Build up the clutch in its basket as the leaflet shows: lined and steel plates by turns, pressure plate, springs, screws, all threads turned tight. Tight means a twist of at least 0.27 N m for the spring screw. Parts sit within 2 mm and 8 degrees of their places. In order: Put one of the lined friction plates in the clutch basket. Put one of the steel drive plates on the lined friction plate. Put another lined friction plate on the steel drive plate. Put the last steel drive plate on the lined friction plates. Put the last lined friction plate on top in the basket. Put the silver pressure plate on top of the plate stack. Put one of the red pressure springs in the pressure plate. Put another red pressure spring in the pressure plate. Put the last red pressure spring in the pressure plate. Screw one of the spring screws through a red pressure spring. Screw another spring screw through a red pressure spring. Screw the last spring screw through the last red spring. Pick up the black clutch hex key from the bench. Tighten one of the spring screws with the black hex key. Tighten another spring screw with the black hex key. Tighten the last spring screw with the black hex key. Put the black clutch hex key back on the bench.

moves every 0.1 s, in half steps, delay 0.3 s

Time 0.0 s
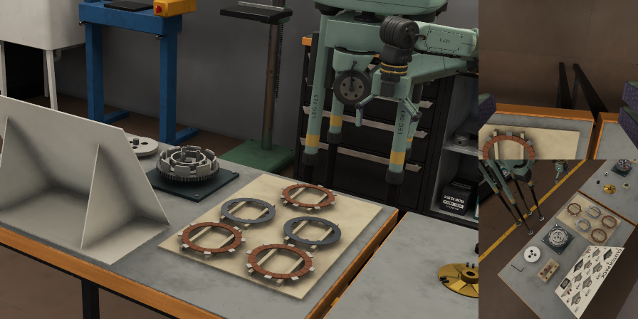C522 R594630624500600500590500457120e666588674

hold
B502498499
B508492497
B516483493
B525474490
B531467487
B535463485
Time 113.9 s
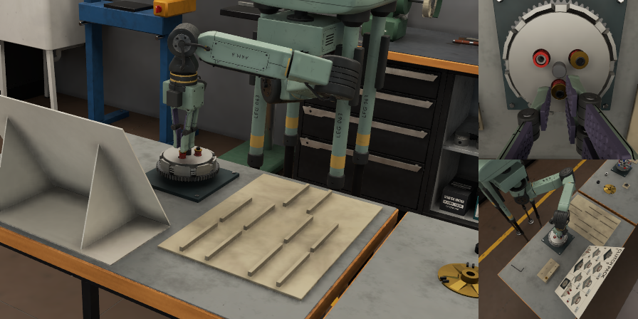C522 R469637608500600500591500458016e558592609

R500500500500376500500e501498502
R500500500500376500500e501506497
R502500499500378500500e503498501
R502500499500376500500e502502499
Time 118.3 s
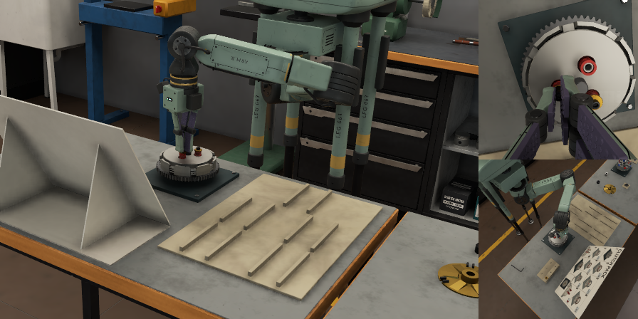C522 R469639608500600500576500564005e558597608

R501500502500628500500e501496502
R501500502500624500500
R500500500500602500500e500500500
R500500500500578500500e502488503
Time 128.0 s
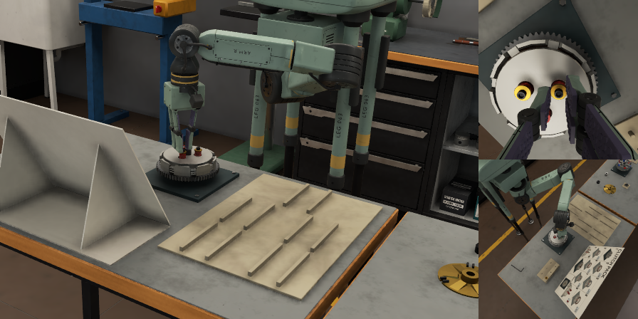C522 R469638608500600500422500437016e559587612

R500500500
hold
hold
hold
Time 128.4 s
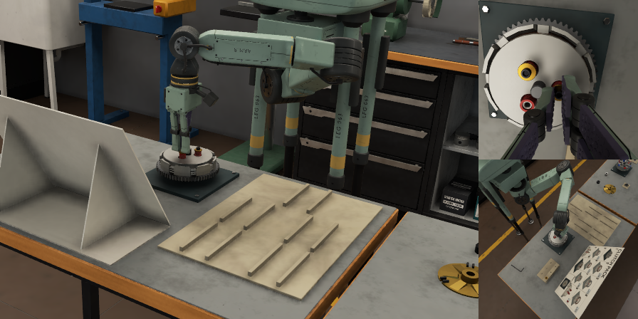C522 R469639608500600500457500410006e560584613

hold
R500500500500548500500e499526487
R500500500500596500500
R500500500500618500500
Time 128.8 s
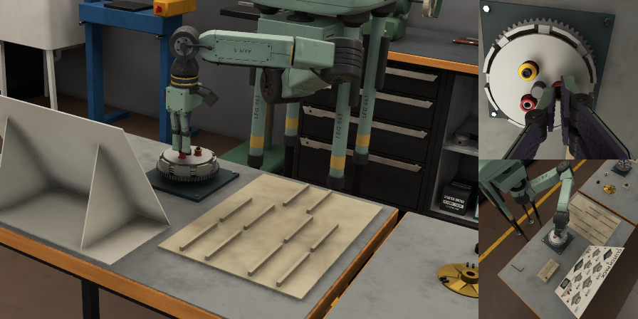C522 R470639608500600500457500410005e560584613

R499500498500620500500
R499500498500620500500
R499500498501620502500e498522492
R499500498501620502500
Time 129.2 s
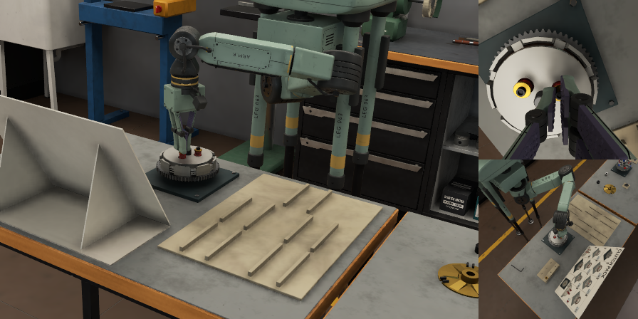C522 R470639608500600500411500454005e559591610

R499500498500620500500e502504499
R499500498500622500500e500500500
R499500498500620500500e502492503
R497500499500624500500e500498500
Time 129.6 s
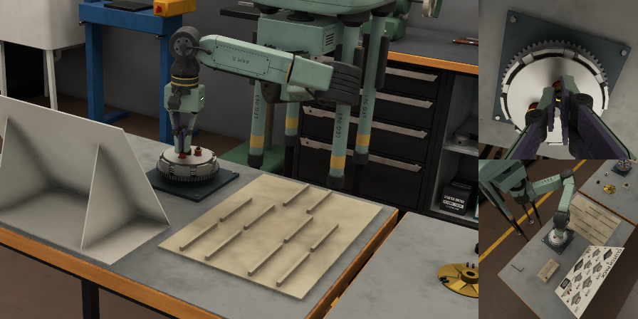C522 R470639608500600500407500537005e558597608

R497500499500622500500e499504498
R498500501500622500500e497500499
R498500501500620500500e500500500
R498500501500620500500e501494502
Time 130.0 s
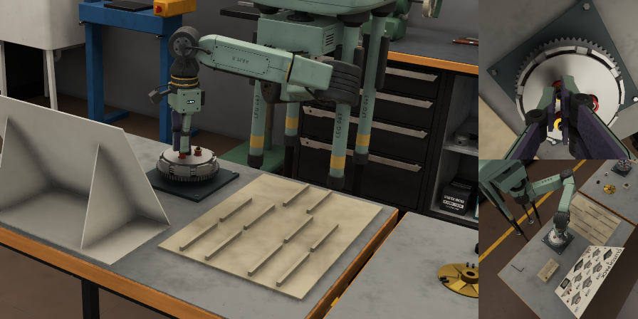C522 R469639608500600500478500598005e558596608

R498498501500622500500
R498498501500622500500e498496501
R498498501500620500500e497500499
R498498501500624500500e500488504
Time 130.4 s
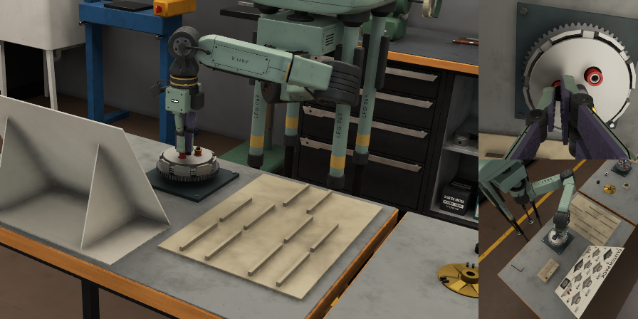C522 R469639608500600500551500586005e558596608

R498498501500624500500
R501498502500620500500e498496501
R501498502500622500500e500500500
R501498502500622500500e501494502
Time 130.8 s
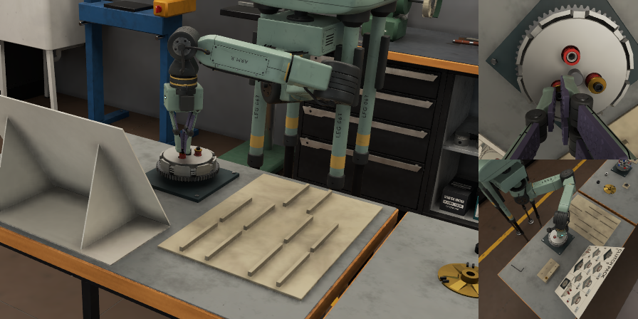C522 R469639608500600500598500518005e558596608

R500498500500618500500e500500500
R500498500500602500500
R500498500500580500500
R500498500500554500500
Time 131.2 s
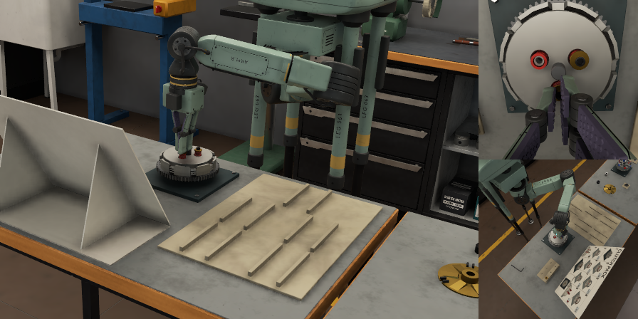C522 R469639608500600500578500438005e558597608

R500498500498534501510
R500498500498518501500
R500498500500506500500
hold
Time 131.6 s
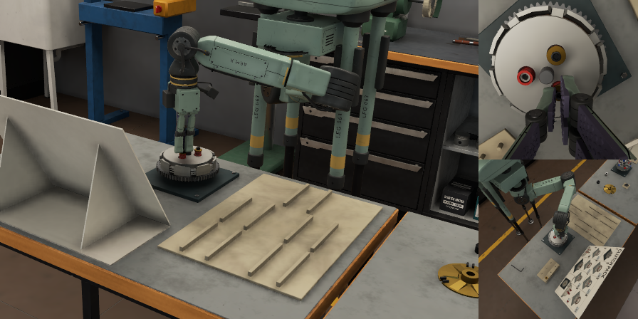C522 R469639608500600500536500407005e557600607

hold
hold
R483484503500482500506
R464470506500460500500
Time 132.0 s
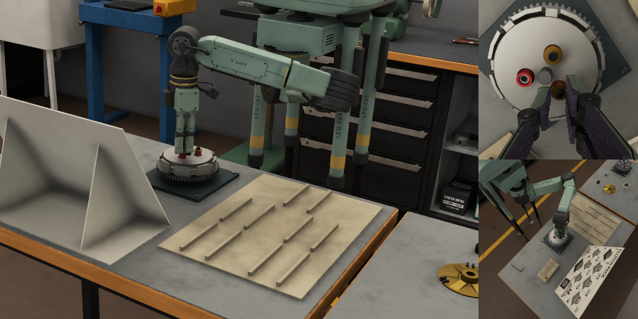C522 R469639608500600500533500406016e557600607

R437474512500432500500e444450504
R416488516500410500500e427444507
R405496517500398500500e416450508
R404498518498394501500
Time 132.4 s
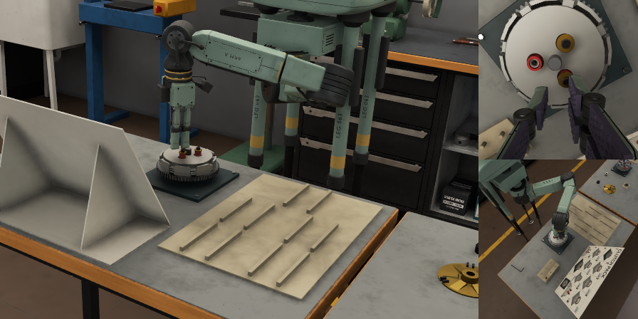C522 R464635609500600500550500413022e553597607

R405500517498394501500e411482507
R404500518499394503500e408496506
R404502518499394503500e409494513
R402500519498394501500e406504515
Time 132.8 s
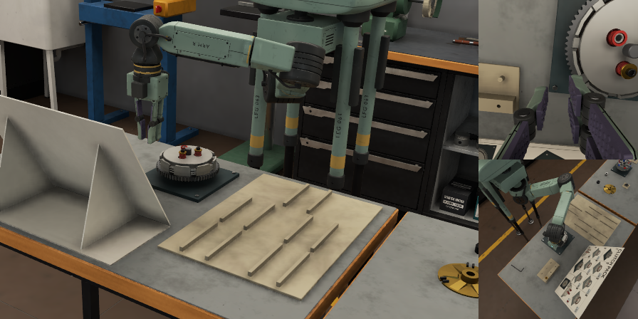C522 R445634613501600500595499468022e537587608

R404500518498394501500e404508518
R404502518499394503500
R405500517499394503500
R406500519498396501500
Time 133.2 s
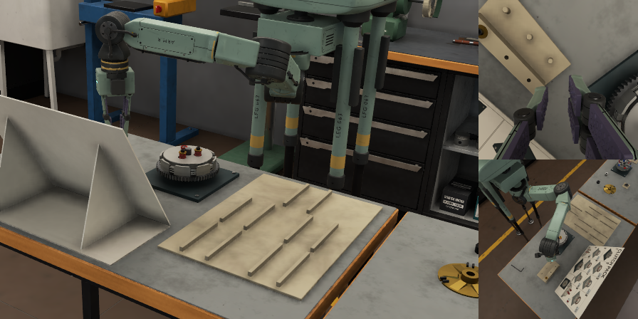C522 R426634617501600500591499541022e517586611

R410512517498402501500
R422526514498414501500
R447540509499440503500
R468548505499464503500
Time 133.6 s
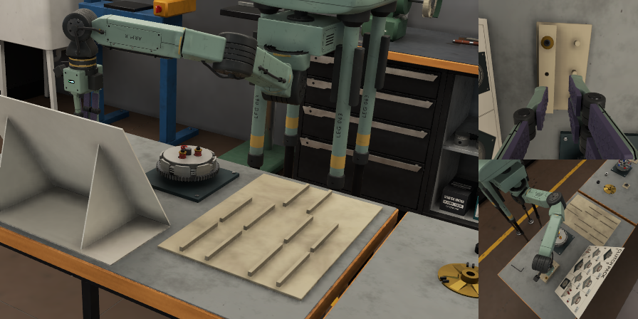C522 R406635620501600500540499592022e498586618

R487552501
R496546500498496501500
R500528500
R500510500500500500500
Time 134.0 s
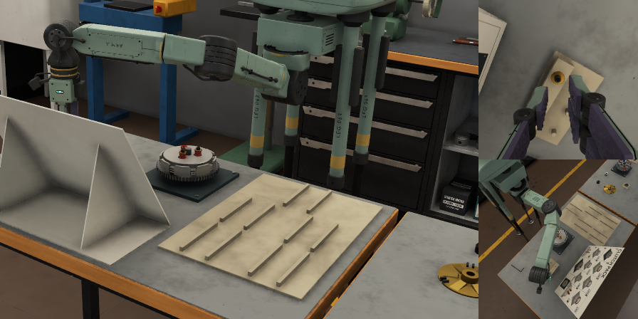C522 R396643622500600500503500600022e487589623

hold
hold
R501514497500500500497
R501526497
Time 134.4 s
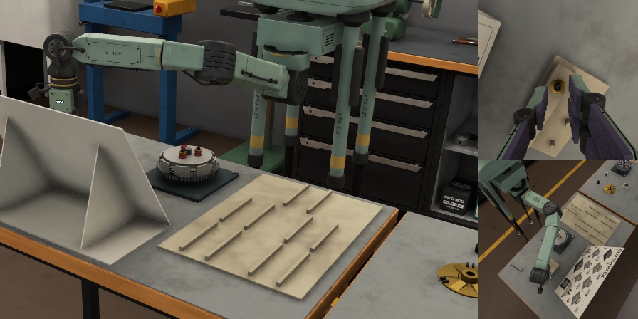C522 R396648622500600500502500600022e486591622

R501530497
R499524498
R500514500
hold
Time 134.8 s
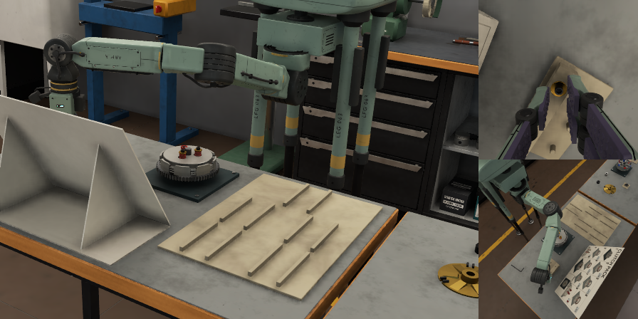C522 R396651622500600500502500600019e487592621

hold
R500500500500500500481
hold
hold
hold
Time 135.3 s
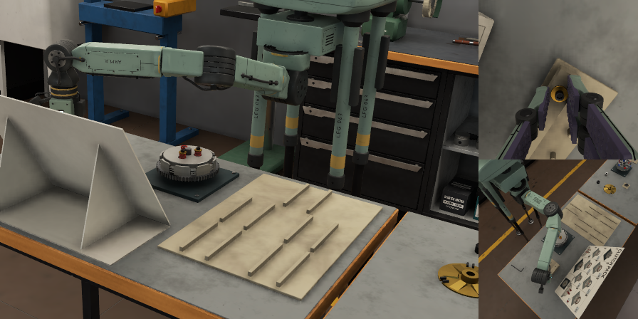C522 R396653622500600500502500600019e487594621

hold
hold
hold
hold
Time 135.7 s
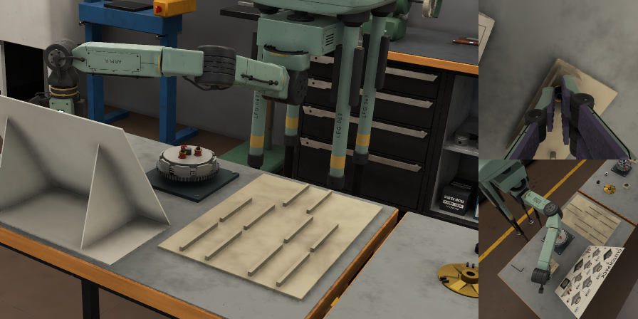C522 R396653622500600500502500600006e487594621

R500476500
R500448500
R501422502
R507414500500492500500
R532426499500466500500e528466497
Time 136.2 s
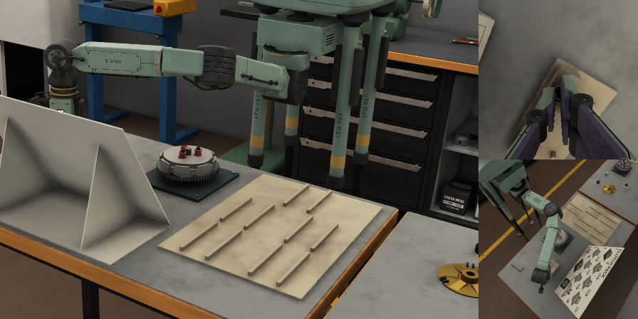C522 R396652622500600500502500600005e487593621

R562444495500438500500e558472477
R587472494500414500500e582490458
R596490493502402499500e593498456
R599500494502398499500e594504458
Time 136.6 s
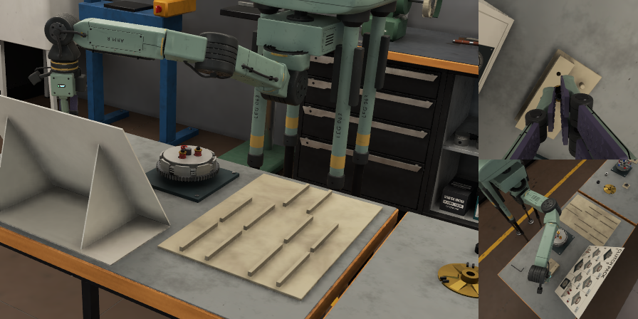C522 R400635622500600500487500599005e492585621

R602500495502396499500e594510462
R605500495502394499500e596508470
R603502496503394498500e598498481
R603502496503396498500e596502484
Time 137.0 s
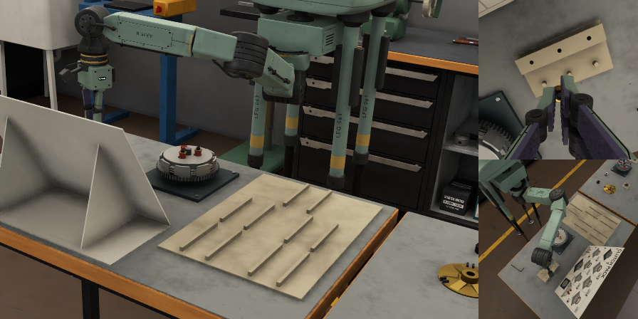C522 R417632621499600499434500575005e507584614

R603502496502394499500e601496493
R603502496502394499500e597508495
R603500496502394499500e601502505
R599504494502400499500
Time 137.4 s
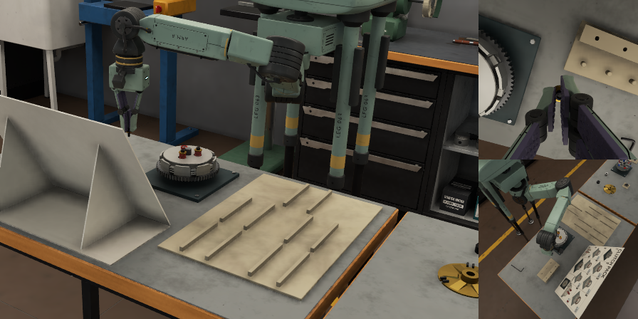C522 R441632620499600500400499502005e533585609

R595506494502404499500
R569514498502428499500
R547522500502452499500
R522518498502478499500
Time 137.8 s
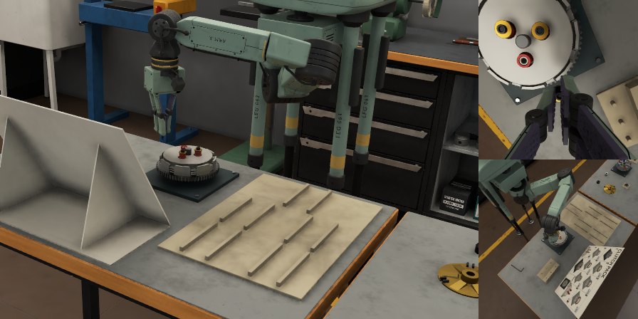C522 R459632619499600499419499441005e549584611

R506506499502492499500
R500500500
hold
R500502500
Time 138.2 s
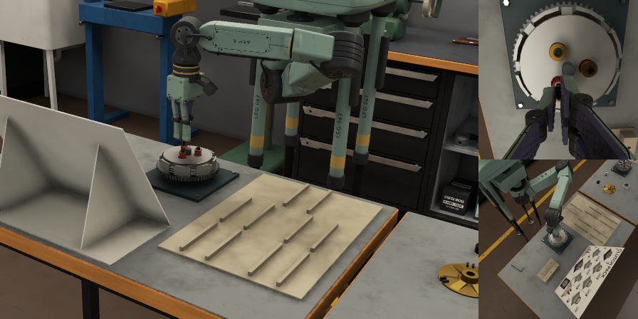C522 R470636619499600500447500416005e560581615

R501506502
R501512502
R501516502
R500518500
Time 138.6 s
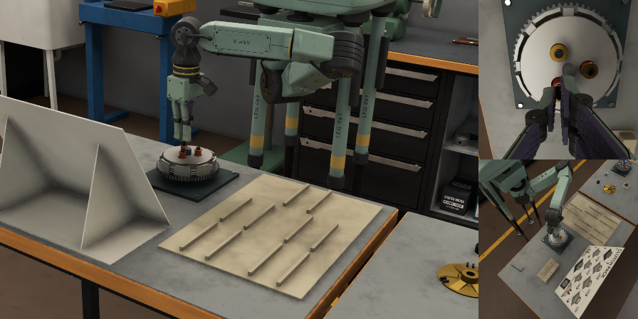C522 R470636619500600500447500415005e560581615

hold
hold
hold
R500502500500550500500e498530485
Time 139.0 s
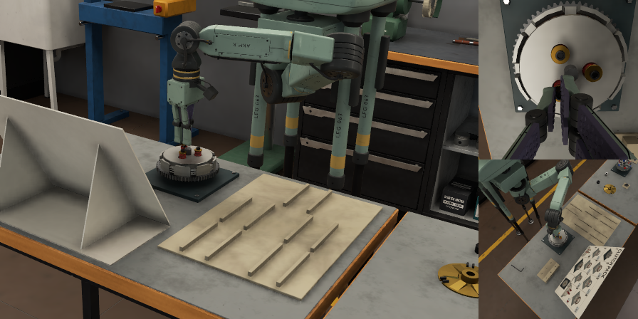C522 R470639619500600500447500415005e560582614

R500502500500600500500
R500500500500626500500
R500500500500628500500
R500500500500628500500
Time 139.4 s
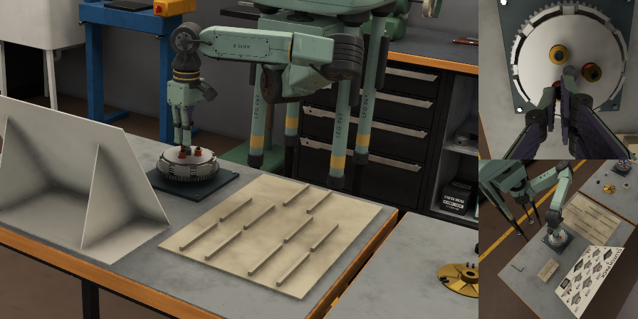C522 R470639619500600500430500428005e559587612

R500500500500630500500e496528489
R500500500500628500500e498508497
R500502500500624500500e500500500
R500502500500626500500e499506498
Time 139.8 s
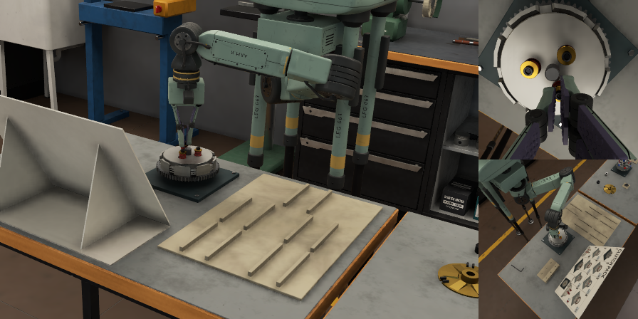C522 R470639618500600500400500510005e558596608

R500502500502630499500e499506498
R498500501502626499500e501496502
R498500501502626499500e499502498
R498500501500626500500e500498500
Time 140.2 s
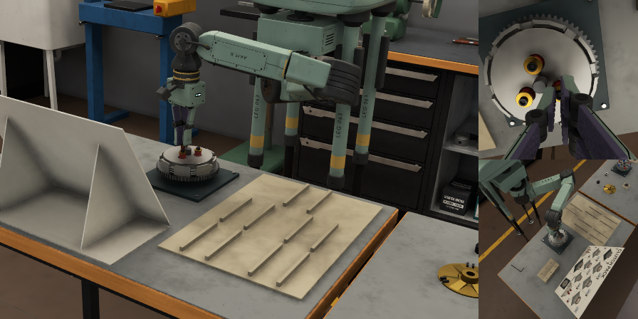C522 R470639618500600499445500584005e558596608

R498500501500626500500e498506497
R498502501500624500500e501496502
R499502503502626499500e496506498
R499502503500626500500e498498501
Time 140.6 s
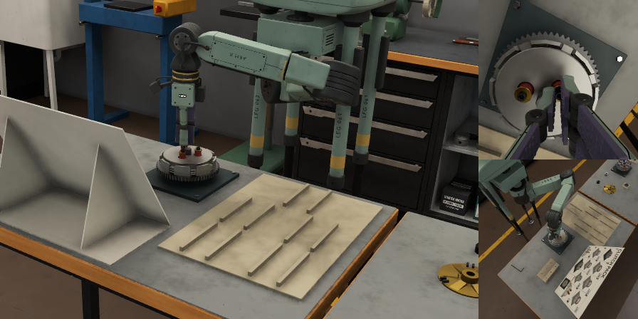C522 R469639618500600500520500598005e557596608

R501500502500626500500e497502499
R501500502500626500500e501496502
R501500502499626498500e496504498
R501502502499624498500e497500499
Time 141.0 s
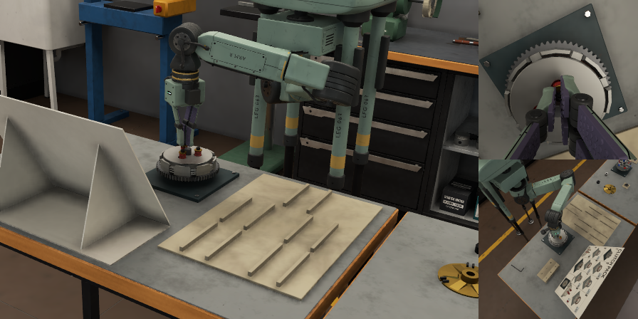C522 R469639618499600500593501536005e557596608

R501502502499622498500e498496501
R501502502502604499500e502492503
R500500500502580499500
R500500500500554500500
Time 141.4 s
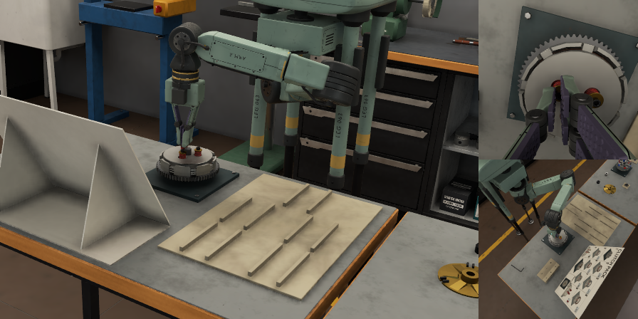C522 R469639619500600500592500460005e557596608

R500500500500534500510
R500500500500516500500
hold
hold
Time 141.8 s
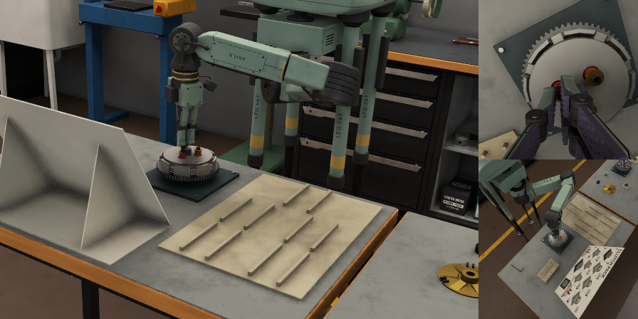C522 R469639619500600500553500415005e557597607

R500502500500492500500
R500494500500452500500
R502490499500408500500e511452519
R501490497500382500500
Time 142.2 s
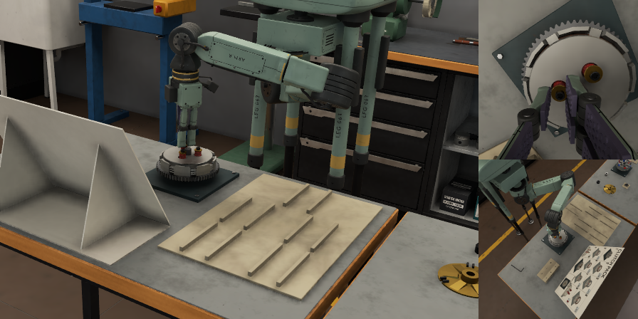C522 R469639619500600500547500412016e557598607

R499496498500378500500
R499500498500378500500e504476511
R500500500500378500500e502502499
R500500500500376500500e502502499
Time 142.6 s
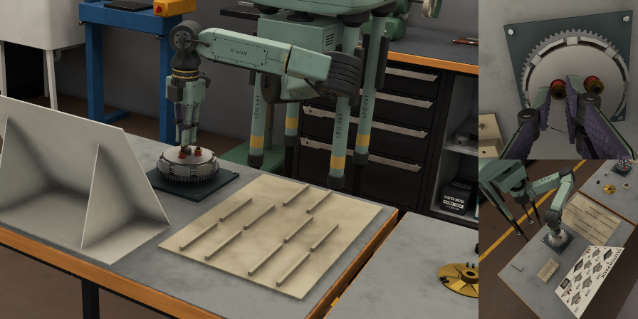C522 R469638619500600500586500449016e558590610

R502500499500378500500e501506497
R502500499500378500500e501496502
R500500500500376500500e500500500
R502500499500376500500e501498502
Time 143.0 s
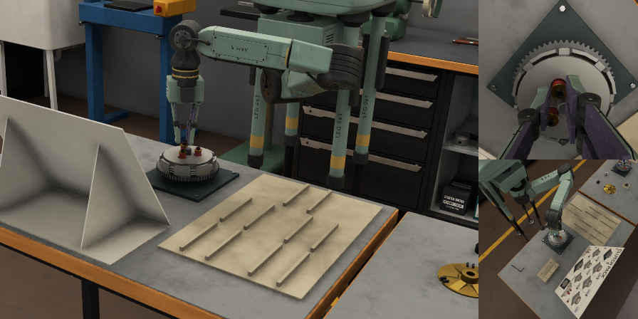C522 R469638618500600500595500533016e559587611

R500500500500376500500e501498502
R502500499500376500500e502502499
R500500500500378500500e501496502
R500500500500378500500e502502499
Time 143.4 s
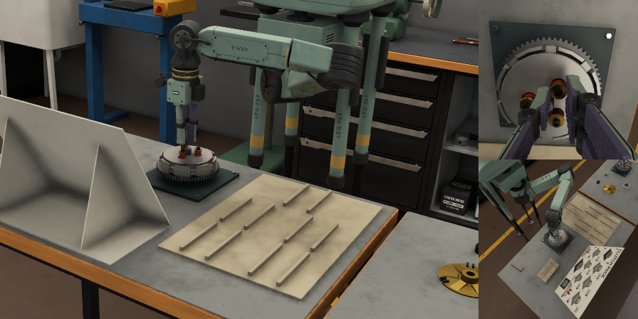C522 R469638618500600500526500597016e559587612

R503500501500376500500e501498502
R501500502500378500500e501500502
R501500502500374500500e500502500
R500500500500376500500e500500500
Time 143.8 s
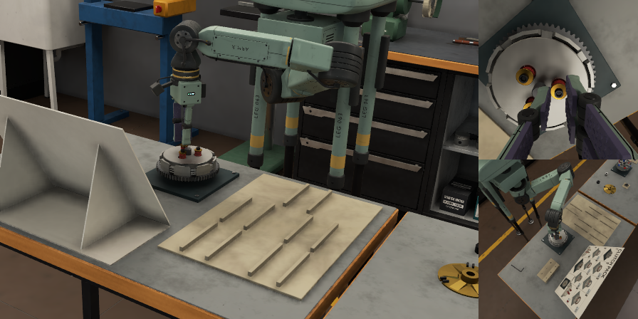C522 R470638618500600500443500582016e559587612

R500500500500376500500e498506497
R500502500500378500500e499504498
R498504501500376500500e500500500
R500508500500378500500e501482509
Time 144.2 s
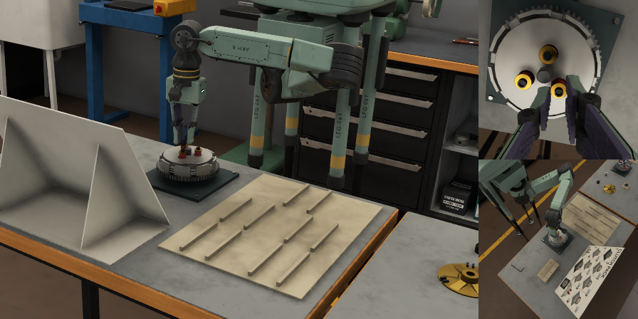C522 R470638618500600500402500519016e559587612

R501508502500386500484e499494503
R501506502500424500500e499504498
R498502501500470500500
hold
